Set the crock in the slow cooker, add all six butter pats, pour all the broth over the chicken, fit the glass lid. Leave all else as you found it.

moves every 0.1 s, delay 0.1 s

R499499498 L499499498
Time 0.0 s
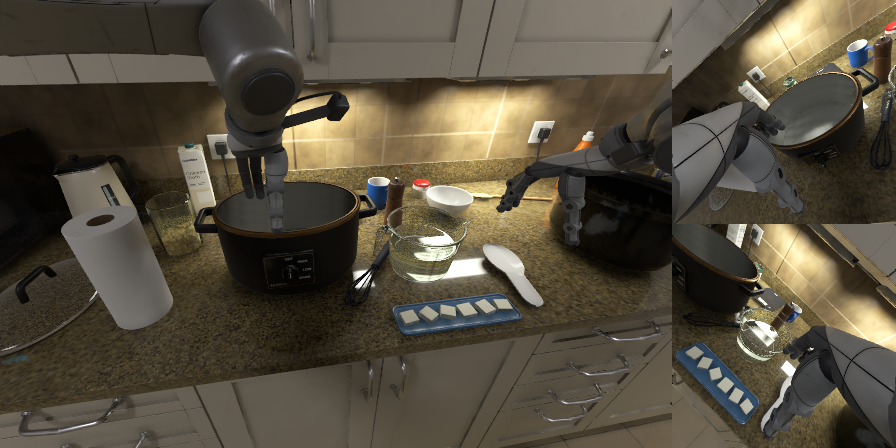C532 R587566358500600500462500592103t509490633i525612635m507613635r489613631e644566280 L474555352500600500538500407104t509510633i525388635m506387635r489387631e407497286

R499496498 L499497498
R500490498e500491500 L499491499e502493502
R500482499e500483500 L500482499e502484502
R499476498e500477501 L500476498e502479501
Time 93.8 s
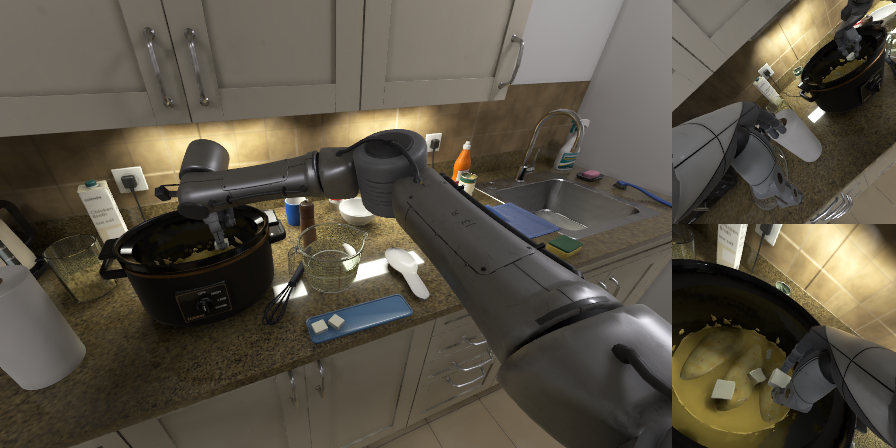C532 R429605395506598483467518593012t515531634i516571635m507547576r489544568e520541348 L360566304500600500519500402089t510501634i525397635m507396635r489396631e355520190

R502513500497500499500e491506497
R502505499t499498500i500502500e493505498
Rt499492500i500508500m500500502r500500502
Rt498488500i500512500r500500504
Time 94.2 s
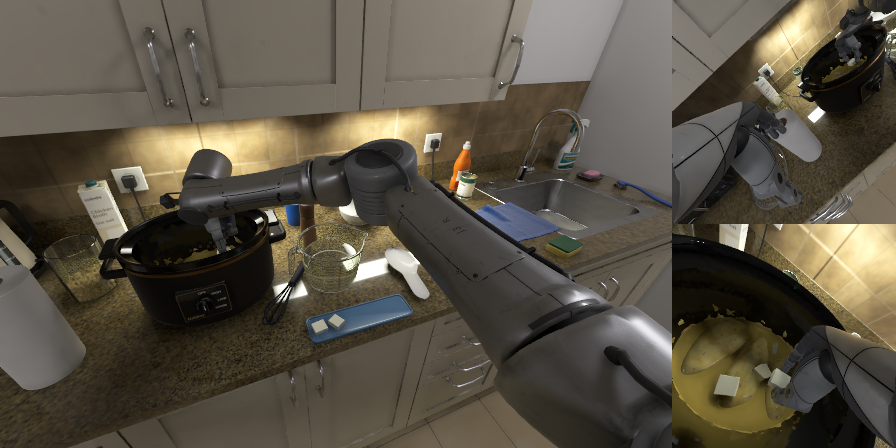C532 R429609395507598480467521592016t515528634i516574635m507547577r489544568e518543348 L360566304500600500520500402089t510501634i525397635m507396635r489396631e355520190

Rm500500502r500500503
Rm500500502
hold
hold
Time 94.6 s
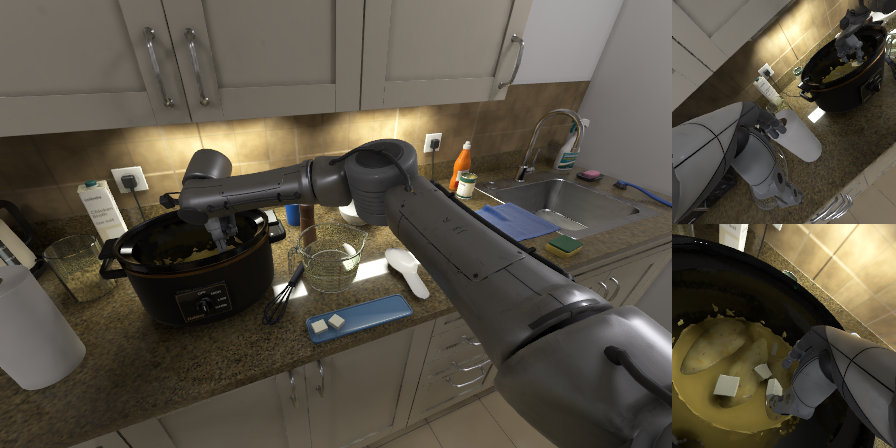C532 R429609395507598480467521592030t513519634i516583635m507547580r489544571e518543348 L360566304500600500519500402089t510501634i525397635m507396635r489396631e355520190

hold
hold
hold
hold
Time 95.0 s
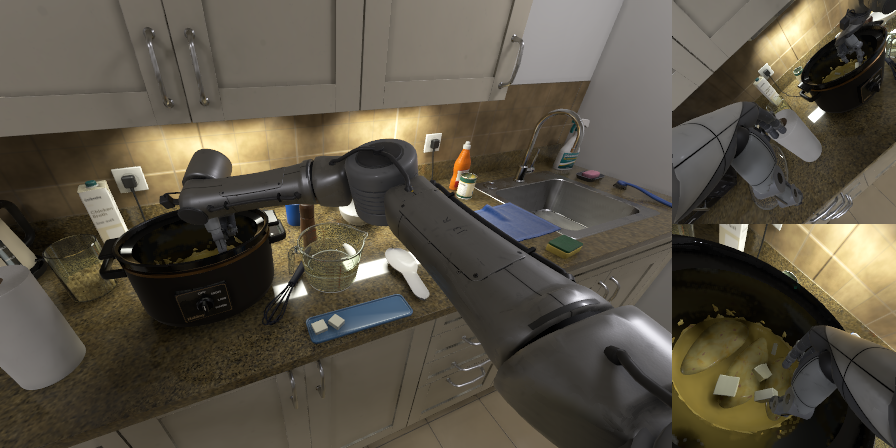C532 R429609395507598480467521592030t513518634i516583635m507547580r489544571e518543348 L360566304500600500519500402089t510501634i525397635m507396635r489396631e355520190

hold
hold
hold
hold
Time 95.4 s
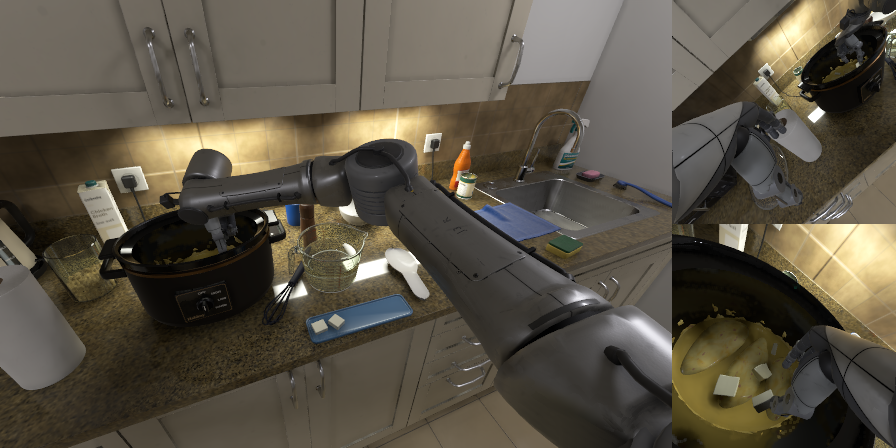C532 R429609395507598480467521592030t513518634i516583635m507547580r489544571e518543348 L360566304500600500519500402089t510501634i525397635m507396635r489396631e355520190

R503499499
hold
R502499499
hold
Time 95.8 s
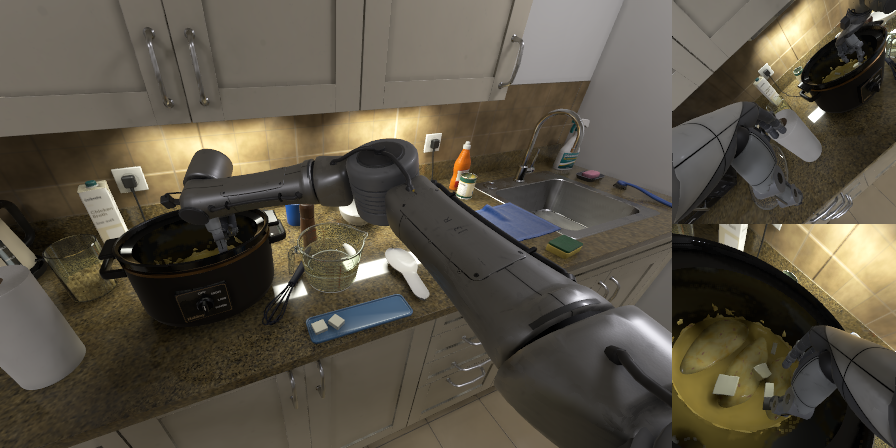C532 R430609395507598480467521592030t513518634i516583635m507547580r489544571e519543348 L360566304500600500519500402089t510501634i525397635m507396635r489396631e355520190

hold
hold
hold
hold
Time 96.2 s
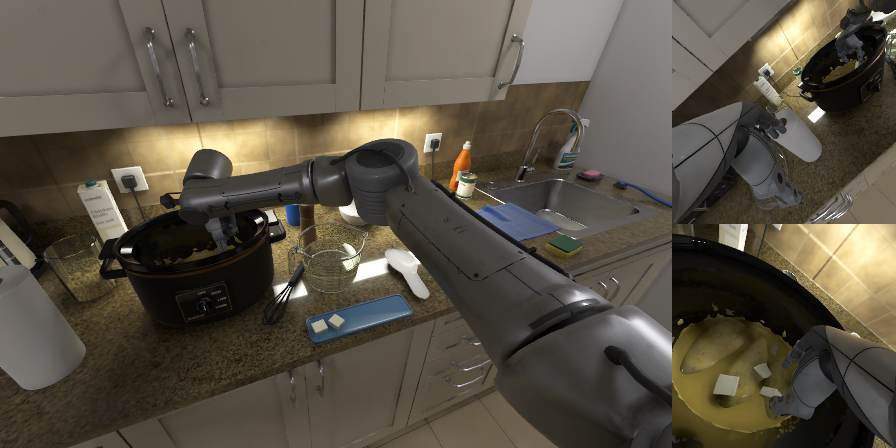C532 R430609395507598480467521592030t513518634i516583635m507547580r489544571e519543348 L360566304500600500519500402089t510501634i525397635m507396635r489396631e355520190

hold
hold
hold
hold
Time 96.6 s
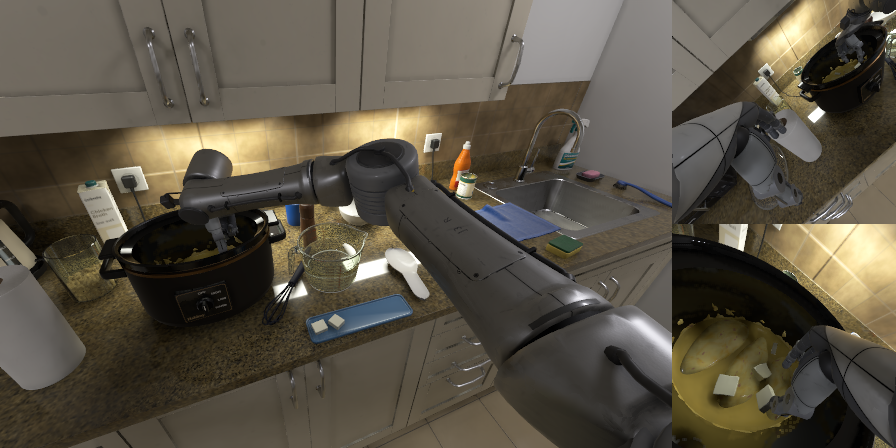C532 R430609395507598480467521592030t513518634i516583635m507547580r489544571e519543348 L360566304500600500519500402089t510501634i525397635m507396635r489396631e355520190

hold
hold
hold
hold
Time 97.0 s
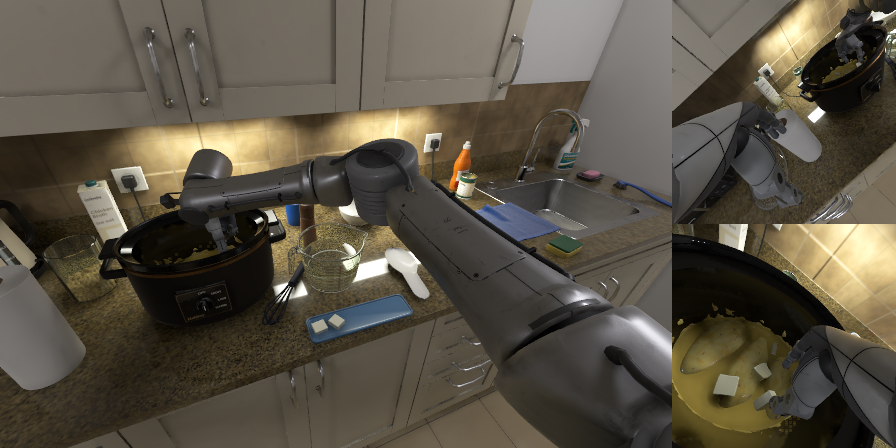C532 R430609395507598480467521592030t513518634i516583635m507547580r489544571e519543348 L360566304500600500519500402089t510501634i525397635m507396635r489396631e355520190

hold
hold
hold
hold
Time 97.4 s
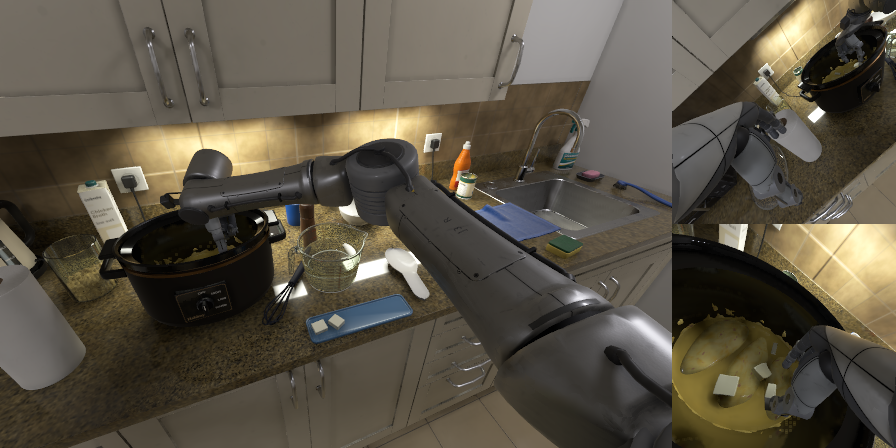C532 R430609395507598480467521592030t513518634i516583635m507547580r489544571e519543348 L360566304500600500519500402089t510501634i525397635m507396635r489396631e355520190

hold
hold
hold
hold
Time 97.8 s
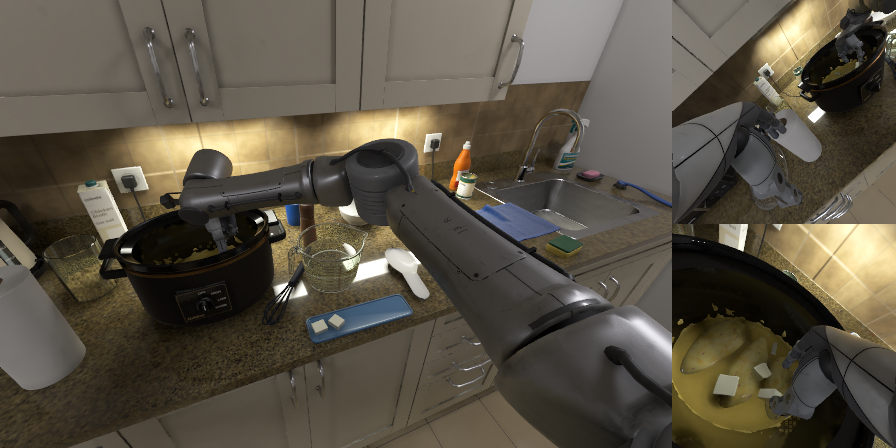C532 R430609395507598480467521592030t513518634i516583635m507547580r489544571e519543348 L360566304500600500519500402089t510501634i525397635m507396635r489396631e355520190

R482501495502501501500
R463502491505501502500
R455503489507500502500
R454503489508500503500e456509477
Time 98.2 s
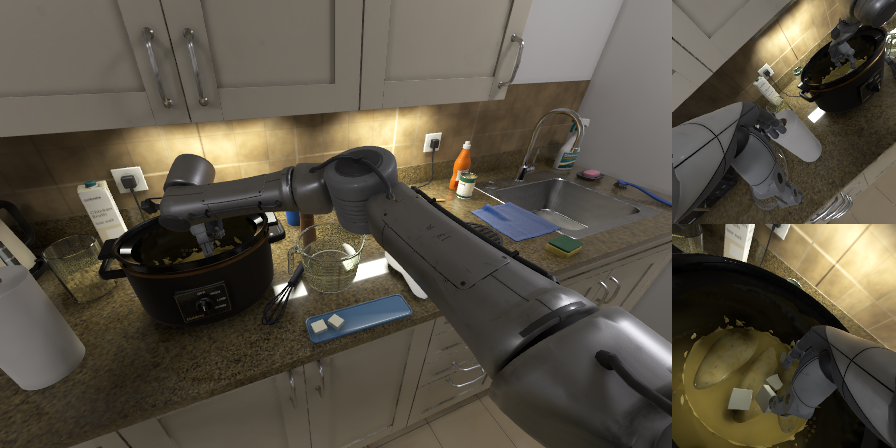C532 R416610392505599486468515593030t513518634i516583635m507547580r489544571e507546343 L360566304500600500520500402089t510501634i525397635m507396635r489396631e355520190

R456502489508500503500
R460503490507500503500
R473508495506500502500
R489512501504500502500
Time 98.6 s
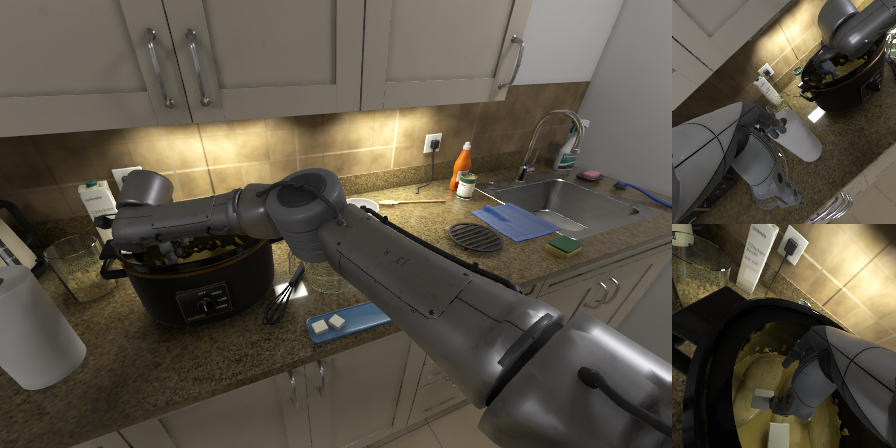C532 R399613390502600495468505594030t513518634i516583635m507547580r489544571e490551333 L360566304500600500520500402089t510501634i525397635m507396635r489396631e356520190

R503516505
R511518508
R512515507
R510512505
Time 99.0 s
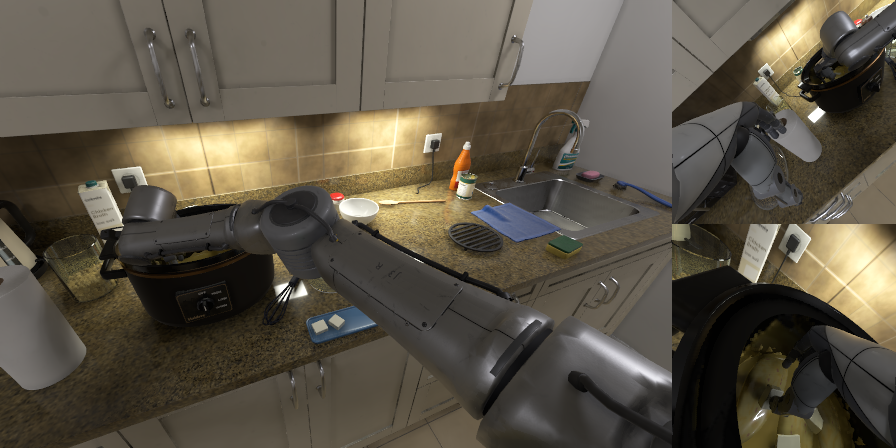C532 R401620393501600496467504594030t513518634i516583635m507547580r489544571e491556333 L360566304500600500519500402089t510501634i525397635m507396635r489396631e355520190

R506506502
R505490499
R513431498e517454511
R523378498e526423513
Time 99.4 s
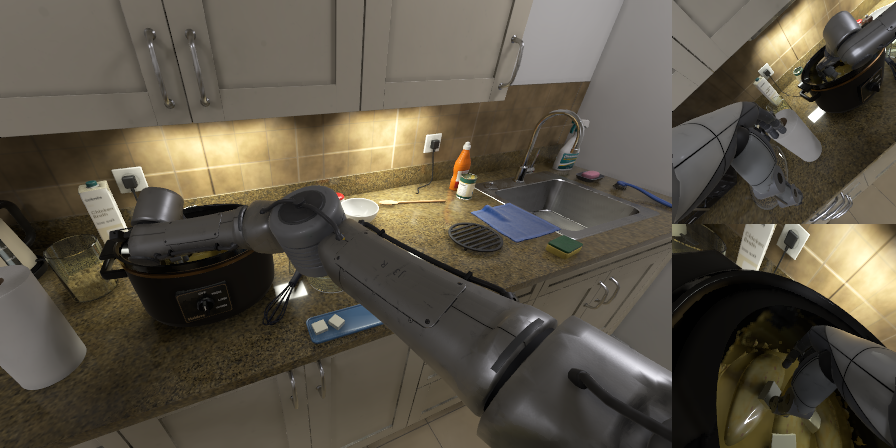C532 R404609394501600497467503594030t513518634i516583635m507547580r489544571e497548337 L360566304500600500520500402089t510501634i525397635m507396635r489396631e356520190

R520404497
R509463496
R501495498
hold
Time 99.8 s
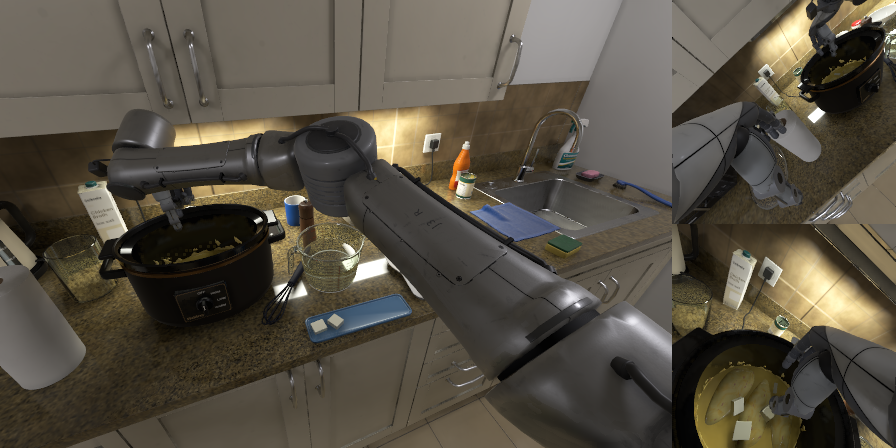C532 R408585394500600497467503594030t513518634i516583635m507547580r489544571e501534339 L360566304500600500520500402089t510501634i525397635m507396635r489396631e355520191

hold
hold
hold
hold
